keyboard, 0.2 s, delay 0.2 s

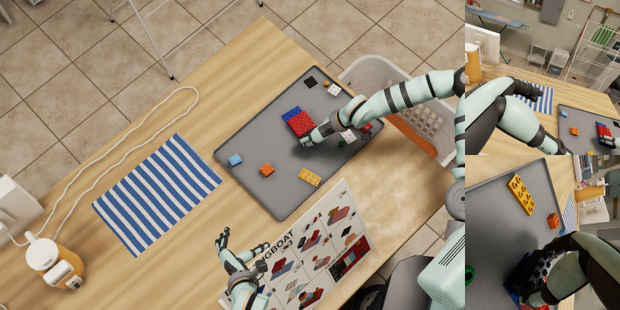R 113 1662 765, -25 89 39, -84 0 -54, 58, tips 13 5 105, 18 76 105, 3 76 105. L -72 1339 367, 43 53 74, 90 -19 -39, 81, tips 13 10 103, 18 -89 104, 3 -90 105. Base. Camera 1701, -7 92 39, 100 8 0

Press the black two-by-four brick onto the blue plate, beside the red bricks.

R> a1 f2 w1 x14
